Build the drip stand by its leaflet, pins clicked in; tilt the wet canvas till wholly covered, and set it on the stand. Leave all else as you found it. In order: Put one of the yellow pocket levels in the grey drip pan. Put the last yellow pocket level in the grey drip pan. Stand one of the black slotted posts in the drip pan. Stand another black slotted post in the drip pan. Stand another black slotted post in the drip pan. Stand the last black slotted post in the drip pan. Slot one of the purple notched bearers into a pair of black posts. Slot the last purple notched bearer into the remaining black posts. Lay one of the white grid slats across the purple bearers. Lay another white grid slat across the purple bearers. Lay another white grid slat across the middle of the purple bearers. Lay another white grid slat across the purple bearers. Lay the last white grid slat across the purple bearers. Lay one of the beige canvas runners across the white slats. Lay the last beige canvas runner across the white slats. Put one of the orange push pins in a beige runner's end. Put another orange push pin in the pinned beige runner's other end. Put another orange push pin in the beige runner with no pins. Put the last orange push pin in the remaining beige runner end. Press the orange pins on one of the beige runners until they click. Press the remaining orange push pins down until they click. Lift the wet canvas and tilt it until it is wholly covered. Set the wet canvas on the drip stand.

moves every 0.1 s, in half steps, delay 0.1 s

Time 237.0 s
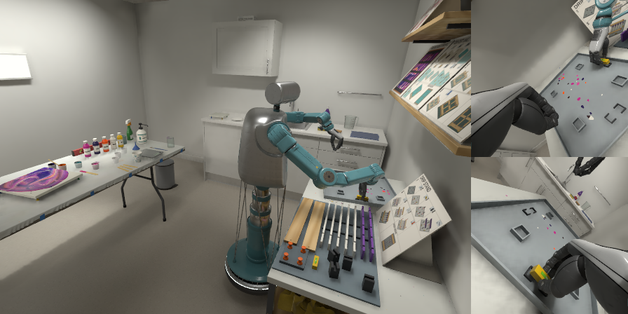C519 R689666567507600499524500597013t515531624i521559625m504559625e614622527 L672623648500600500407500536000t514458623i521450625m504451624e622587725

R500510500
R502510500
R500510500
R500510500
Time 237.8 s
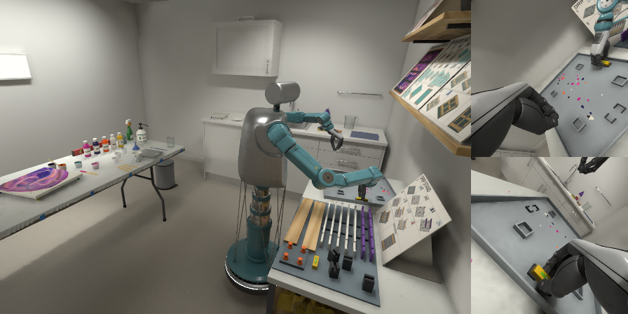C519 R689669568508600499524499597014t515530624i521560625m504559625e614623528 L672623648500600500407500537000t514458623i521450625m504451624e622587725

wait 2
Rt500507498i500497499m500496498
Rt501500500i500499500m500499500
Rt500499500i500501500m500501500
Rt500499500i500502500m500502500
Rt500498500i500503500m500503500
Rt500497500i500503500m500503500
Rt500495500i500506500m500508500
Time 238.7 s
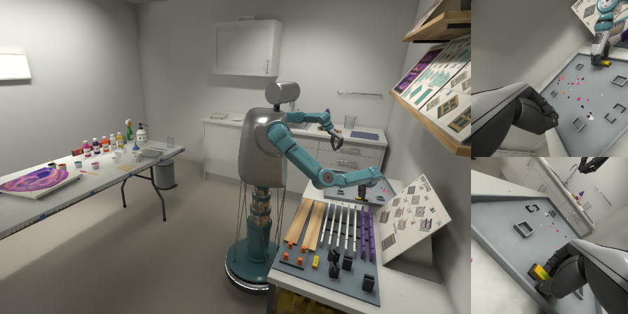C519 R689670567508600499524500597019t515528625i521562625m504561625e614623528 L673623648500600500407500537000t514458623i521450625m504451624e622587725

Rt500497500
Rt500499500i500504500m500505500
hold
R500496500
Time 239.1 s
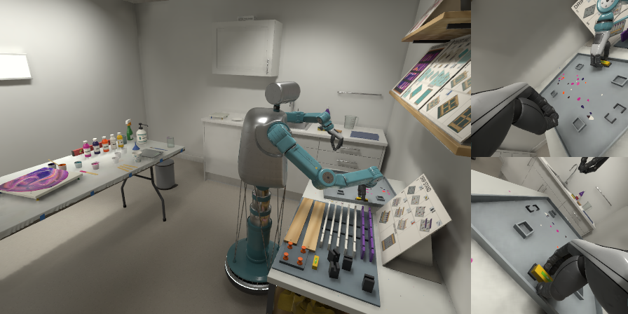C519 R689670567508600499524499597028t515525625i521568625m504568625e614623528 L673623648500600500407500537000t514458623i521450625m504451624e622587725

R500490500
R497470497
R494444493500504500500
R485422481500514500500
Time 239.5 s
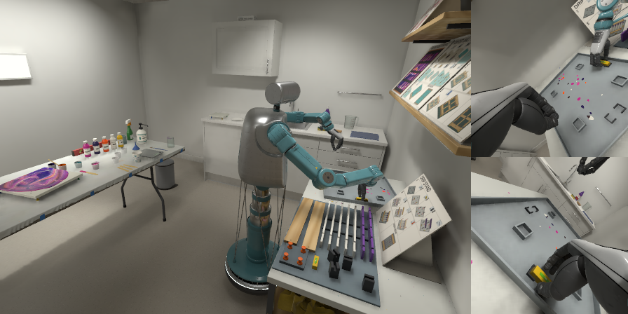C519 R689665567508600499524499597028t515525625i521568625m504569625e614622526 L673623648500600500407500537000t514458623i521450625m504451624e622587725

R474412465500524500500
R460408452500532502500
R449406440503540503500
R443416431503544503500
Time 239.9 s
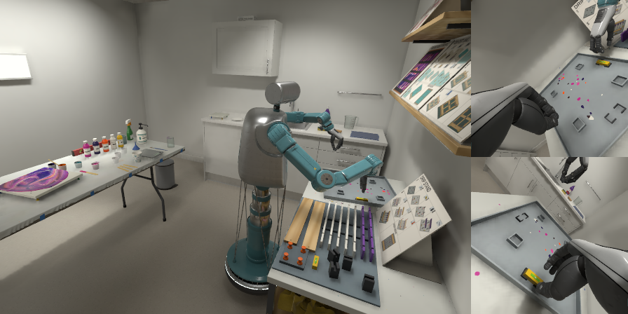C519 R682647559508600497542500591028t515525625i521568625m504569625e607620513 L673623648500600500407500537000t514458623i521450625m504451624e622587725

R438436428501546504500
R438460424501546504500
R437482422503546503500
R435496421502546502500e410498447
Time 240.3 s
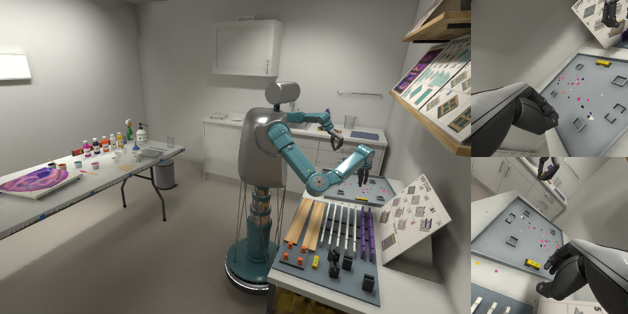C519 R670635544505600496569499572028t515525625i521568625m504569625e592619500 L673623648500600500407500537000t514458623i521450625m504451624e622587725

R432500417500546502500
R431500413501546504500
R429500412503548503500e393478461
R424502409502546502500e390490478
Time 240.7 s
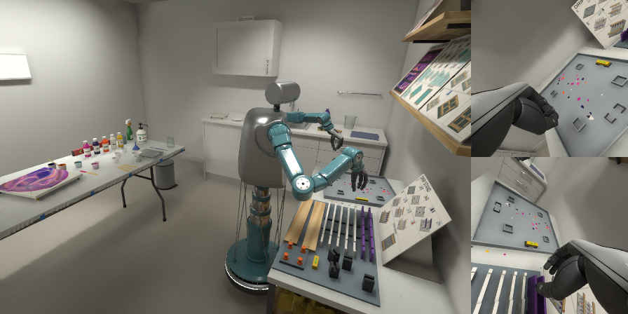C519 R655635526502600497589499545028t515525625i521568625m504569625e570616490 L673623648500600500407500537000t514458623i521450625m504451624e622587725

R421502405502546502500e393510500
R418502400500546502500e402526520
R415502396500546502500e413534534
R412502395501542504500
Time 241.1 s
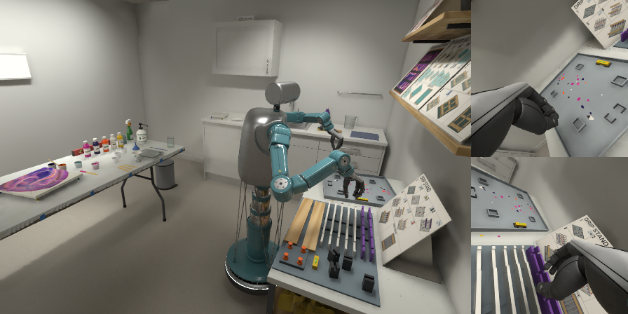C519 R637635504502600498600498510028t515525625i521568625m504569625e549620493 L673623648500600500407500537000t514458623i521450625m504451624e622587725

R412502395501540504500
R414502394500538502500
R414504394502536502500
R412506395502532502500
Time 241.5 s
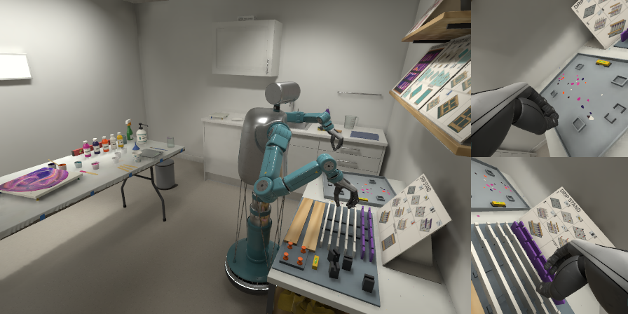C519 R621634485501600499599499485028t515525625i521568625m504569625e537625500 L673623648500600500407500537000t514458623i521450625m504451624e622587725

R412508395500528502500
R412518395500524502500
R413534397500520502500
R416556400500516502500
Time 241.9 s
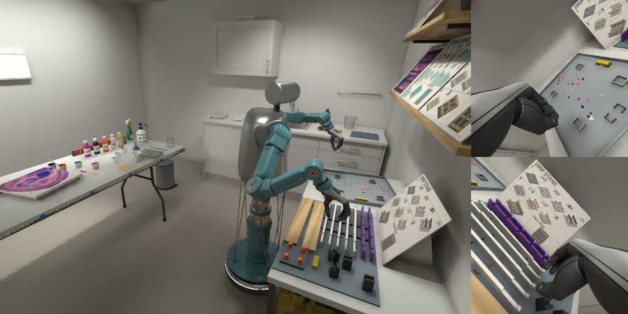C519 R603636463501600500594499467028t515525625i521568625m504569625e530626505 L673623648500600500407500537000t514458623i521450625m504451624e622587725

R424578409500512502500
R438586426500508502500
R456580451
R475562473
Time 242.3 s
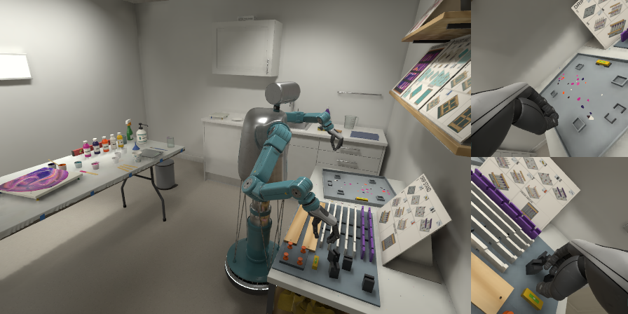C519 R588652445500600500591500459028t515525625i521568625m504569625e528627507 L672623648500600500407500537000t514458623i521450625m504451624e622587725

R489538488
R497520497
hold
hold
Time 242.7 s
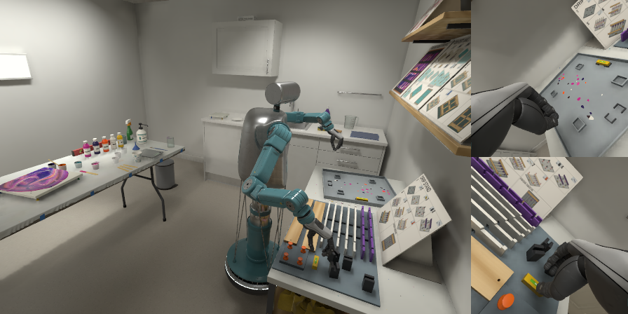C519 R587657443500600500591500459028t515525625i521568625m504569625e528628508 L673623648500600500407500536000t514458623i521450625m504451624e622587725

hold
hold
hold
R500514502500502498500
R498528502
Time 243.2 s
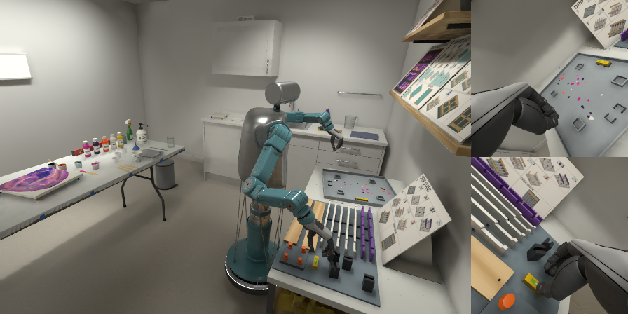C519 R587658443500600500591500459028t515525625i521568625m504569625e528629509 L673623648500600500407500537000t514458623i521450625m504451624e622587725

R498538502
R500542502
R500538502
R500530500
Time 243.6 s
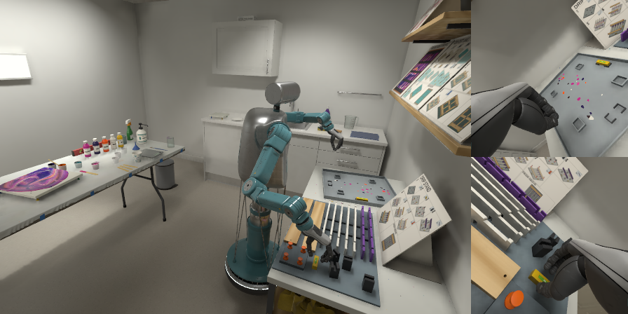C519 R587666444500600500591500459028t515525625i521568625m504569625e528631512 L673623648500600500407500537000t514458623i521450625m504451624e622587725

R500518500
R500508500
hold
hold
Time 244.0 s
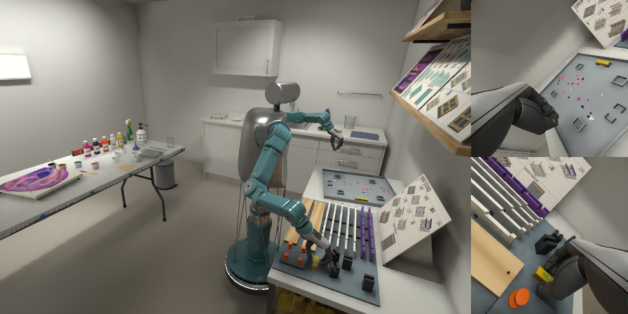C519 R587669444501600500591499458028t515525625i521568625m504569625e529632512 L673623648500600500407500537000t514458623i521450625m504451624e622587725

Rt500504500i500498500m500497500
Rt500507500i500496500m500495500
Ri500496500
Rt500505500i500496500m500495500
Rt500505500i500496500m500495500
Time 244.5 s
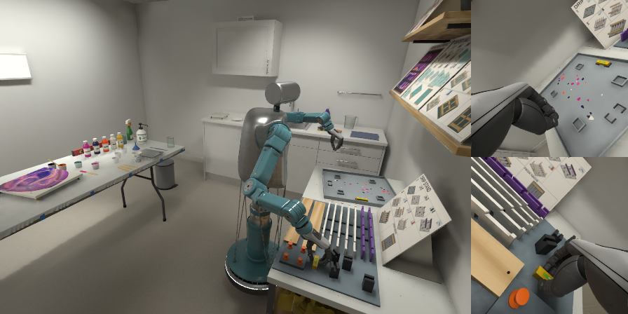C519 R587669444501600500591499458017t515532625i521564625m504564625e529632512 L673623648500600500407500537000t514458623i521450625m504451624e622587725

Rt500505500i500496500m500495500
Rt500502500i500499500m500499500
R500494500t500506498i500497499m501498499
R500484500t501512496i500494498m501497498
